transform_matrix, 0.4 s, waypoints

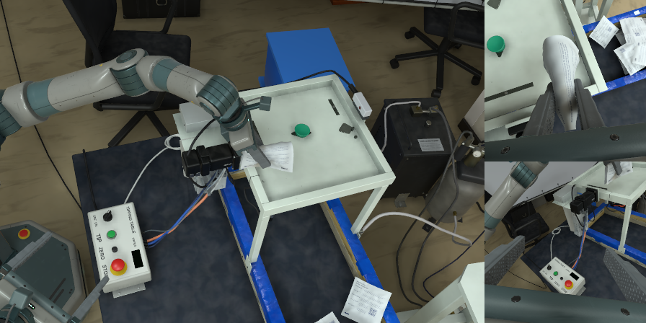R 607 -84 617, -10 87 -48, 94 -8 -33, 128. L 809 391 525, 44 23 -87, 55 -83 6, 28. Camera 994 -334 1571, -18 54 -82, 89 44 10
right matrix: 0.325 0.941 -0.096 0.607 0.482 -0.077 0.873 -0.084 0.814 -0.330 -0.479 0.617; gripper: 0.128
left matrix: 0.709 0.554 0.436 0.809 0.506 -0.831 0.233 0.391 0.491 0.055 -0.869 0.525; gripper: 0.028

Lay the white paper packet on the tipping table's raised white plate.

right matrix: 0.324 0.941 -0.096 0.607 0.482 -0.077 0.873 -0.084 0.814 -0.329 -0.478 0.617
left matrix: 0.592 0.702 0.397 0.854 0.587 -0.712 0.386 0.465 0.553 0.005 -0.833 0.469
